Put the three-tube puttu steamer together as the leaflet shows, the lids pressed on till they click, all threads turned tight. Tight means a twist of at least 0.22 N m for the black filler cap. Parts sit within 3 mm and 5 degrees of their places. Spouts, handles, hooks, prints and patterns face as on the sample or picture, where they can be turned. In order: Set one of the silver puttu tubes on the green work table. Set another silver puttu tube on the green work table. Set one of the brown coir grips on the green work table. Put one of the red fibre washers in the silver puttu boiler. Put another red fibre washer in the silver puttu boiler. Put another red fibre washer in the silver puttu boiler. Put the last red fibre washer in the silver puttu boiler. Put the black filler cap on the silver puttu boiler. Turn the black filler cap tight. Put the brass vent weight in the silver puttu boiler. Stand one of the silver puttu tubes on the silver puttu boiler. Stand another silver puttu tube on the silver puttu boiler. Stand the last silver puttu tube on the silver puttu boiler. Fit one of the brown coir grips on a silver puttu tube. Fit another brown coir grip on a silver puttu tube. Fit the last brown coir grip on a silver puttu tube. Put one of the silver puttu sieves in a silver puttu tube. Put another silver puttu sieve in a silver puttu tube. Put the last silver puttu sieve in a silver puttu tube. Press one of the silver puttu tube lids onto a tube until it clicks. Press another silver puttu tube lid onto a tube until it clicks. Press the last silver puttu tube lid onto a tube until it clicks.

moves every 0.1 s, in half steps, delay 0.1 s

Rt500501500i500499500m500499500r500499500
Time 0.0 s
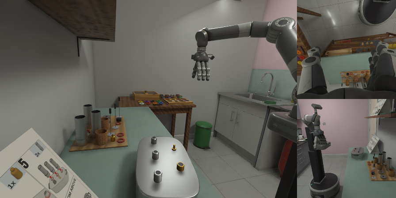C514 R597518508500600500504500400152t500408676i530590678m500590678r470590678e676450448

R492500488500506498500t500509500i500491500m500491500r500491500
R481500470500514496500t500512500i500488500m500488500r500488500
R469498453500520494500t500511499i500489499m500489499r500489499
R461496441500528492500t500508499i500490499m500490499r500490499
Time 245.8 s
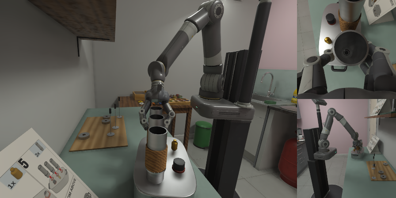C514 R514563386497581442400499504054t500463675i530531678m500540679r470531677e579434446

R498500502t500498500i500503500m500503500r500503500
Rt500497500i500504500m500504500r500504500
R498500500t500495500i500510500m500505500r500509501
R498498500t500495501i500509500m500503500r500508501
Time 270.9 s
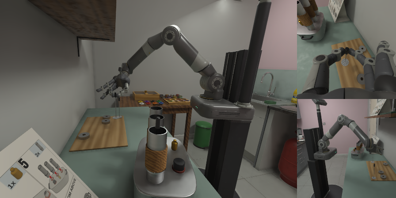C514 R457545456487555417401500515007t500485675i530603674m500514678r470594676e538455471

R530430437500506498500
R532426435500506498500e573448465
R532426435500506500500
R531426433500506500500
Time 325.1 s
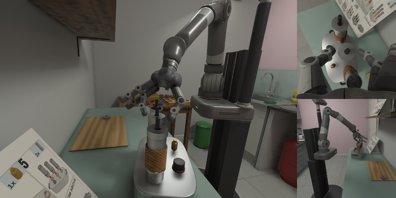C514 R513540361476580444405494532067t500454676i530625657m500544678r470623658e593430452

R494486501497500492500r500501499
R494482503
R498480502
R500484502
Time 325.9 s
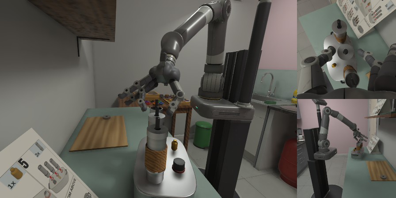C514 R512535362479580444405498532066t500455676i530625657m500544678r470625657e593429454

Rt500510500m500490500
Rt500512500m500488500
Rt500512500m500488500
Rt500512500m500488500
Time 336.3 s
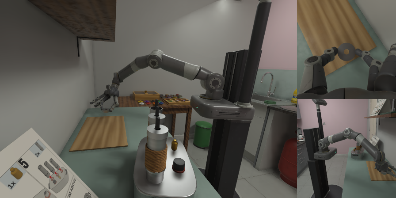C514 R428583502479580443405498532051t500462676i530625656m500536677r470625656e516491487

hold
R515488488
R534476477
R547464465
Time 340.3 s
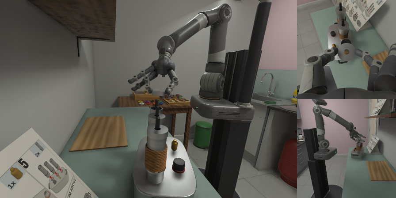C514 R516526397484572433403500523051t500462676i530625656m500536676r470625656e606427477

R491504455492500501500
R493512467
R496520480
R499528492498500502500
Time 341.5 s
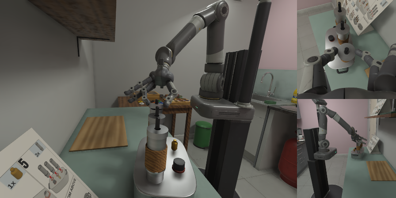C514 R514537387483569429403500523051t500462676i530625656m500536676r470625656e596427466

R499502494502500500500
R500504496508500497500
R500506496514500497500
R500508496522500496500
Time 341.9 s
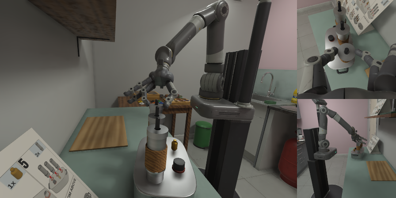C514 R514538386484571431403501523051t500462676i530625656m500536676r470625656e595427465

R500510498524500496500
R498506498516500496500
hold
hold
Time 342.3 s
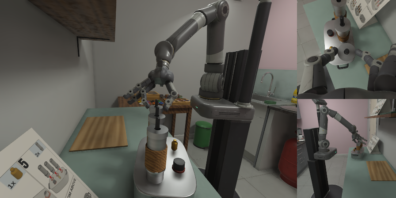C514 R513540385486580442403501523051t500462676i530625656m500536676r470625656e595428463

hold
Rt500503500m500500502
Rt500501500m500500501
Rt500499500m500500499
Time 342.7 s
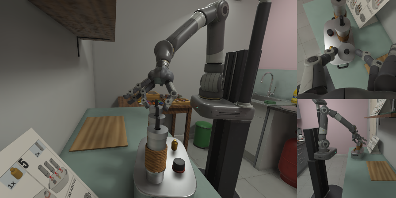C514 R513540386487580442403501523052t500462677i530625656m500537677r470625656e595428463

Rt500497500m500501499
Rt500496500m500502499
Rt500495500m500504500
Rt500493500m500505501
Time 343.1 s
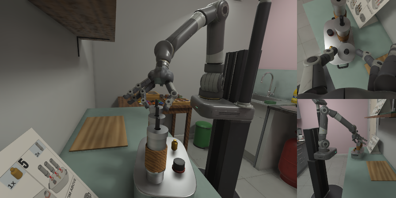C514 R513540386487580442403501523056t500460677i530625656m500539676r470625656e595428463

Rt500495499m500503501
Rm500502501
Rm500501501
hold
R500492500500500504500
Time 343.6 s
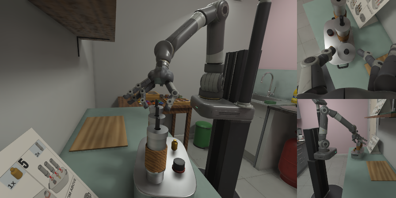C514 R513540386487580442403501523066t500454676i530625656m500543677r470625656e595428463

R498484502499500506500
R500480502
R500480502
hold
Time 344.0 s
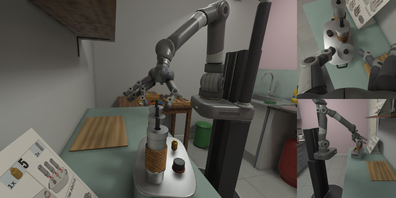C514 R513537386484580441403498523066t500454676i530625656m500543678r470625656e596427465

R500496500
hold
hold
Rt500504500m500496500
R500498500t500512500m500488500
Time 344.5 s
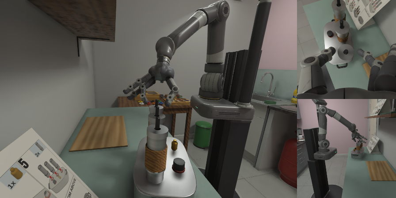C514 R513535386485580441403498523066t500454676i530625656m500543678r470625656e597427466

Rm500488500
Rt500512500m500488500
Rt500512500m500488500
Rt500512500m500488500
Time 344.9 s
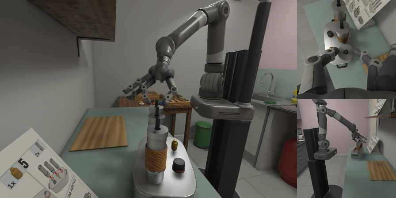C514 R513535386485580441403498523041t500466676i530625656m500530678r470625656e597427466

Rt500504499i500499501m500495499r500499501
Rt500516495i500496504m500476491r500495505
R500502500t500502500i500499500m500498500r500500501
Rt500514496i500498502m500481493r500497503
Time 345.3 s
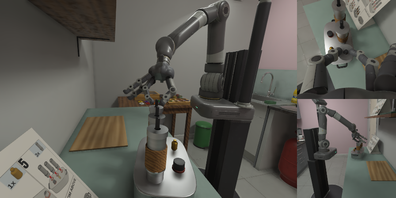C514 R513535386485580441403498523011t500478674i530624658m500513674r470623659e597427466

Rt500516494i500495504m500479490r500495504
Rt500513495i500493506m500482492r500490508
R500502502t500509497i500491507m500489496
Rt500505499i500492506m500494499r500492506
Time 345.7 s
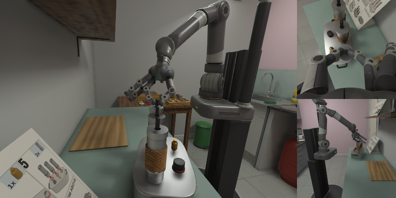C514 R513536386485580441403498523006t500481674i530617664m500511674r470616664e597427466

R500502500t500503500i500493505m500497500r500492505
R500504500t500501500m500499500r500492505
R500506500t500500501m500501500
R500510500t500499501i500501499m500502501r500496502
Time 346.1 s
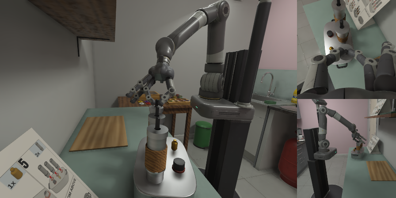C514 R513536386485580441403498523009t500481674i530609670m500513676r470607670e597427466

R500510498i500504497m500501501r500499500
R500514498502500500500i500505496r500504498
R500518498r500507495
R500520498r500508495
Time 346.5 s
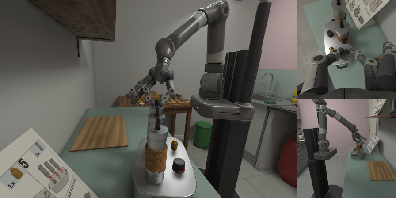C514 R513537386485580441403499523010t500481674i530612667m500515677r470608670e596427465

R498524498i500503498m500501500r500507495
R498526498i500504497r500506495
R498526498t500497502i500504497r500505496
Ri500504497r500504497
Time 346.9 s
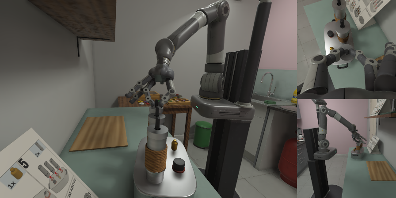C514 R514537386485579441403499523010t500483673i530616664m500516677r470615664e596427464

Rr500503498
Ri500502498r500502499
Rt500498502
R498514500t500499500i500499500r500499500
R498502500m500501500r500498501
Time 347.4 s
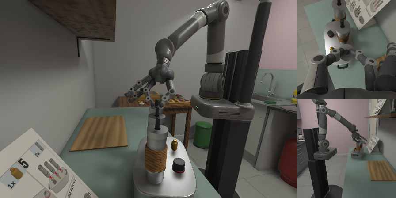C514 R514537386486579441403500523010t500482673i530619662m500516677r470620661e596427464

R498494500t500498500i500500501m500502500
R498484502t500496500m500504500
R500470500t500495500m500505500
R500460500t500486502i500502498m500514501r500503497
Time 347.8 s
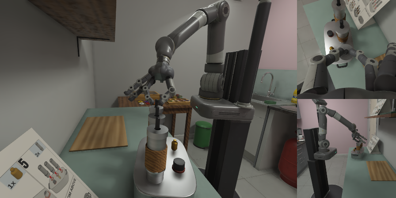C514 R513534386485580442403499523016t500480673i530619662m500519677r470618662e597427466

R501456506t500478502i500504497m500521501r500505496
R504458516t500471502i500505496m500527501r500505496
R507468531t500478501m500521500r500504497
R511480549i500502498
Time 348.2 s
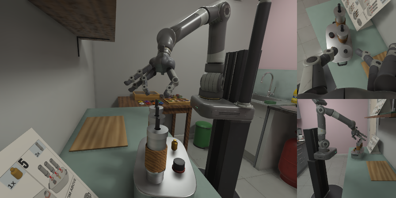C514 R514525388484580442403498523062t500457676i530624658m500542678r470623658e601427471

R515488565
R520494576t500497500i500502498e535504551
R518498581i500503497
R518500579
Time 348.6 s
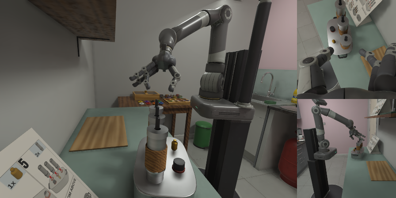C514 R518523404484580442403498523079t500448676i530622660m500550678r470624657e609427481

R515500567
R513500553i500504496
R507500529
R501502510
